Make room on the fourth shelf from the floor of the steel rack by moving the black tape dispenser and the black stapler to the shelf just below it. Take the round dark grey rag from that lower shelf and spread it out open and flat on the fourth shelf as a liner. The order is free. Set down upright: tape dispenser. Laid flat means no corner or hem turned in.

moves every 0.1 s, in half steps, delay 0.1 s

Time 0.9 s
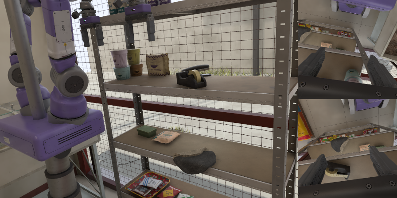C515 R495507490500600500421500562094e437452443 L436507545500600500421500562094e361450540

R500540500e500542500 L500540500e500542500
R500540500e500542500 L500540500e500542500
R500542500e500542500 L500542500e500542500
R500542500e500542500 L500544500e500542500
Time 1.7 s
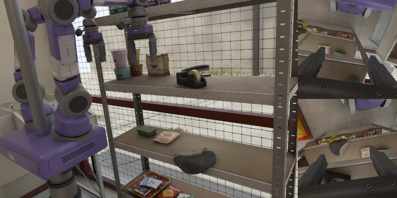C515 R495525490500600500421500562094e437471443 L436525545500600500421500562094e361469540

R500542500e500542500 L500542500e500542500
R500540500e500542500 L500540500e500542500
R500540500e500542500 L500540500e500542500
R500542500e500542500 L500540500e500542500
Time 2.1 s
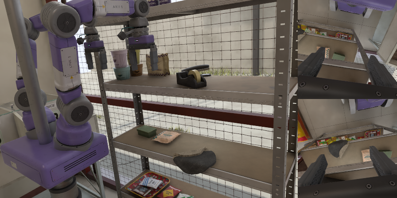C515 R495534490500600500421500562094e437480443 L436534545500600500421500562094e361478540

R500538500e500542500 L500538500e500542500
R500532500e500542500 L500532500e500542500
R500520500e502532501 L500522500e500532500
R500510500
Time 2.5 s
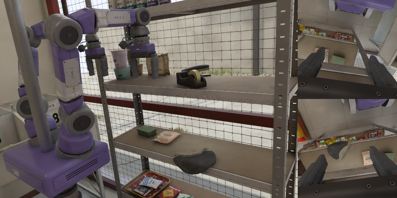C515 R495541490500600500421500562094e437489443 L436542545500600500421500562094e361487540

R500502500 L500502500
hold
hold
hold
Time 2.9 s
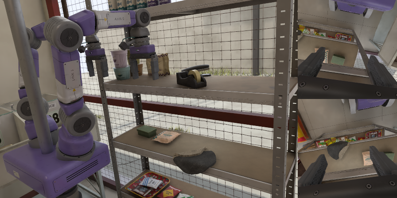C515 R495542490500600500421500562094e437491443 L436542545500600500421500562094e361489540

R522490505504494499500
R546478508511486497500
R569466514518480495500
R585458517523474495500
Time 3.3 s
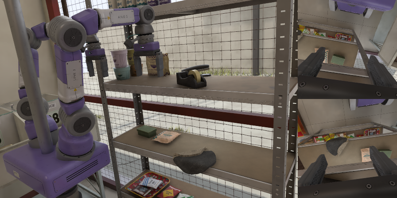C515 R501538492501600506417498556094e440491445 L436542545500600500421500562094e361489540

R591454517525472495500
R591458517525472493500
R588468514525470493500
R581480509525470493500
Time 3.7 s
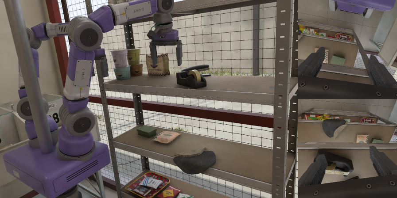C515 R520529495501597524407492537094e452492452 L436542545500600500421500562094e361489540

R573494502525472493500
R568504499525472493500
R561518494525472493500
R554530490525472493500
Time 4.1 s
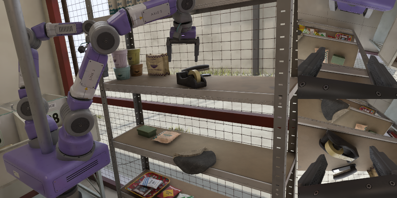C515 R536528496498591542401491514094e465497459 L435542545500600500421500562094e361489540

R547542484525470493500
R544548481525470493500
R542550482525472495500
R539548483523474495500
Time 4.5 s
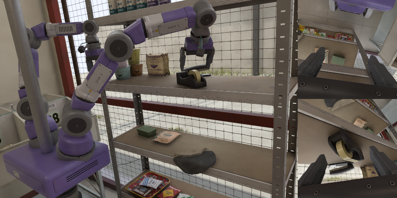C515 R546537492491582557401495491094e477505459 L436542545500600500421500562094e361489540

R531540487518480495500
R520528490512486495500
R510514495507492498500
hold
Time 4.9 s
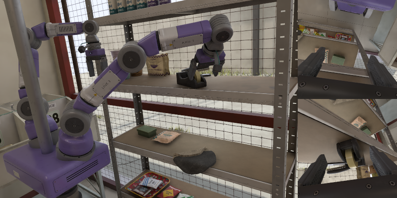C515 R552545490485575565403500477094e487515457 L436542545500600500421500562094e361489540

hold
hold
hold
R495502509500492500500
R491506520500482500500
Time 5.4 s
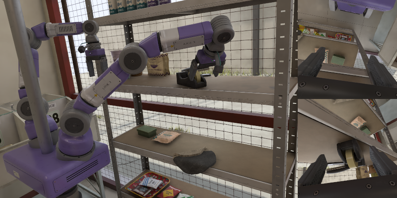C515 R552545490484574565403500476094e488516457 L436542545500600500421500562094e361489540

R486514536500476500500
R483518547500476500500
R475522557500484500500
R472526560
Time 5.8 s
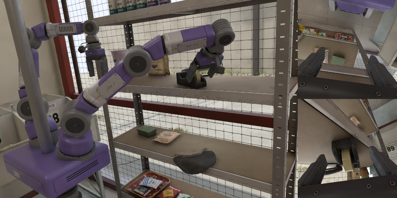C515 R549548498473574562408500460094e491519461 L436542545500600500421500562094e361489540

R474522555
R479518546
R483518539
R485514533
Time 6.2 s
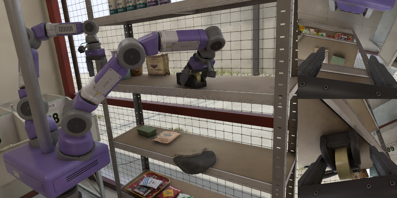C515 R544553509473574561409500459094e486513464 L436542545500600500421500562094e361489540

R491508520
R496502507
R500500500
R500500500500500500460
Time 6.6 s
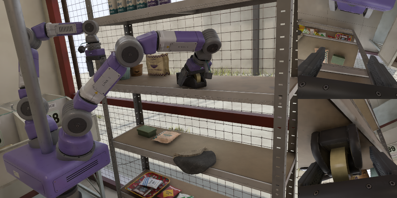C515 R542554513473574561409500459094e484511465 L436542545500600500421500562094e361489540

R500500500500500500460
R500500500500500500460
hold
hold
R500500500500500500460
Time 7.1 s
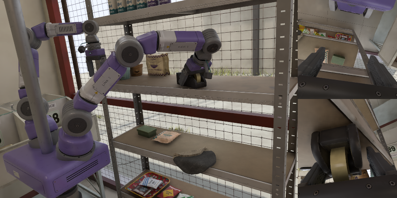C515 R542554513473574561409500459074e484511465 L436542545500600500421500562094e361489540

R498500499500500500460
R500500500500500500490
R500498500500500500490
R500490500500500500490
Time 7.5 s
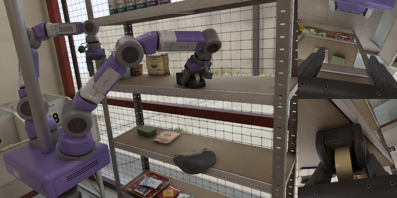C515 R542554513473574561409500459062e484511465 L436542545500600500421500562094e361489540

R500480500
R497472501
R497474501
R498478499
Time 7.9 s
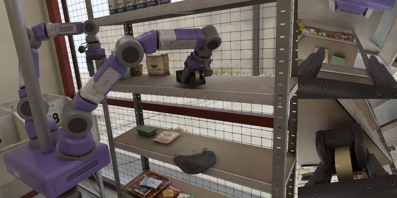C515 R542551513473575561409500459062e484511465 L436542545500600500421500562094e361489540

hold
hold
hold
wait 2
R495494475
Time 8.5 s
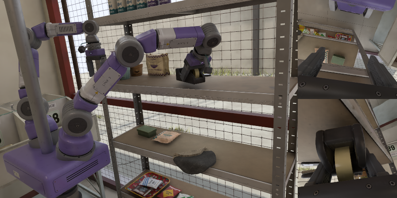C515 R542549513473574561409500459062e484511465 L436542545500600500421500562094e361489540

R489490448
R481486420
R476486404
R475486395
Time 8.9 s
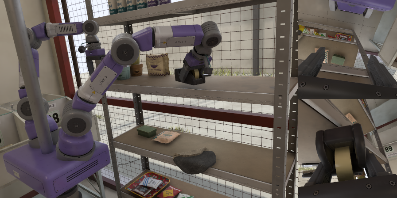C515 R539548501473574561409500459062e481508461 L436542545500600500421500562094e361489540

R477486394
R479494395500504500500
R483510398500508500500
R495538412499518502500
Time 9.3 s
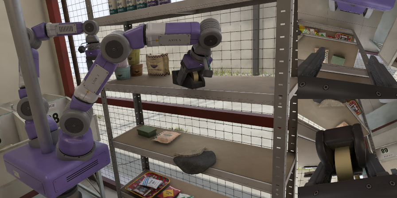C515 R535547478474574562408500461062e476505453 L436542545500600500421500562094e361489540

R510568430499528502500
R521590454500534500500
R528598473500536500500
R530600485500536500500
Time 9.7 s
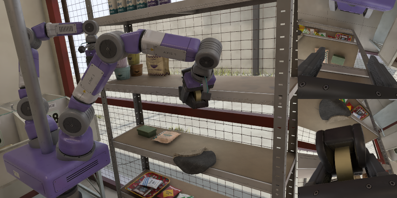C515 R537563465488574566402500482062e474505448 L436542545500600500421500562094e361489540

R532602485500538500500
R532602485500538500500
R532602485500538500500
R532602485500538500500
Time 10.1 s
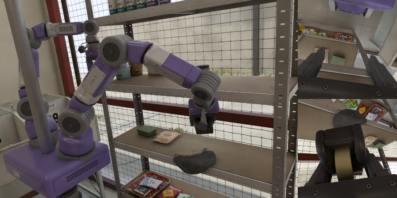C515 R544586462506574567400500510062e477508447 L436542545500600500421500562094e361489540

R531602483500538500500
R531602483500538500500
R532602485500536500500
R536600493500536500500
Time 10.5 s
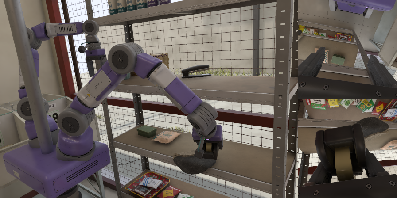C515 R551609458525575562407500538062e484515445 L436542545500600500421500562094e361489540

R541596503501534498500
R551584523501528498500
R562566547500522500500
R568544570502512501500
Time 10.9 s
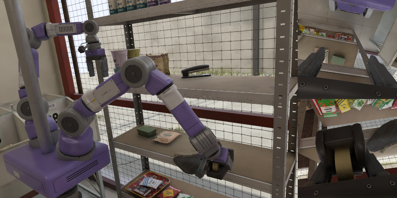C515 R561629460539575554419500558062e492526444 L436542545500600500421500562094e361489540

R568526583503506499500
R570514590e532542552
R569508592e531544560
R566508589
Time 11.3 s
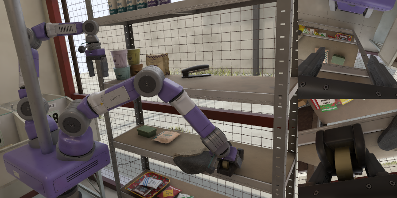C515 R575636477541575552421499562062e500537452 L436542545500600500421500562094e361489540

R560508580
R545506563
R531506546
R521512528
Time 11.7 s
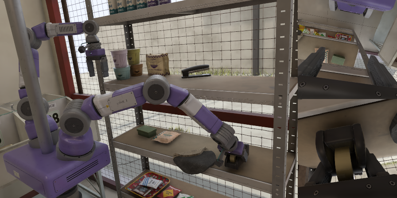C515 R586640491541575552421499562062e504547463 L436542545500600500421500562094e361489540

R512518516501500498526
R506512508
hold
hold
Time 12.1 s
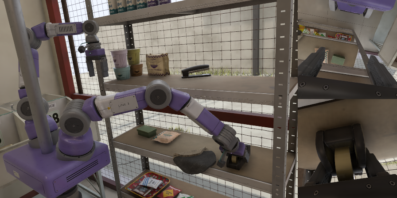C515 R589643494541574552422500562062e506552465 L435542545500600500421500562094e361489540

hold
hold
hold
hold
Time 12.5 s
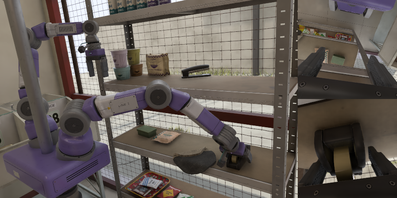C515 R589643494541574553421500562088e506552465 L436542545500600500421500562094e361489540

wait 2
R487492481
R471480461
R457462444502500501500
R449450437503502503500
